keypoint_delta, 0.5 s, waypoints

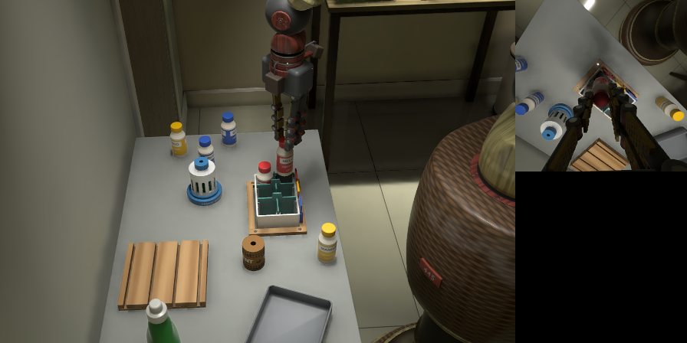R 44 743 954, 0 100 1, 73 1 -68, 25. Base. Camera 914, -1 66 75, 100 2 0

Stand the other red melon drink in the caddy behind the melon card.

R499540500504500496496500503 B500500500
